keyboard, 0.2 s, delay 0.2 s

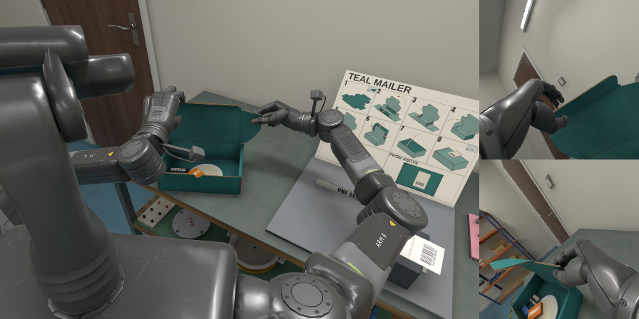R 56 459 732, -95 29 -10, -13 -9 99, 0, tips 14 39 124, 24 51 125, 6 53 125, -10 43 56, -22 42 51. L -145 376 635, 7 52 85, -4 85 -52, 28, tips 15 -25 124, 24 -68 125, 6 -68 125, -10 -40 66, -21 -39 60. Base. Camera 1441, 2 65 76, 100 -3 0

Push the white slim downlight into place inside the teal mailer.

L> d15 f39 s7 k11 e5 j2
